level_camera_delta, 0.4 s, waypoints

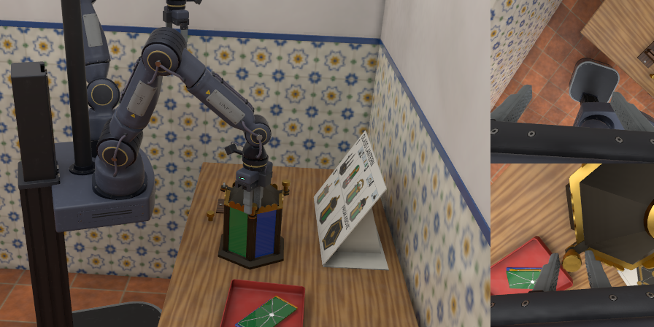R 50 835 1502, 0 100 0, 58 1 82, 35. L -223 568 2192, 0 100 0, 51 0 -86, 110. Camera 1040, 2 43 90, 100 -4 0

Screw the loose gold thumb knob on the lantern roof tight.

R499500500501501500485 L500500500
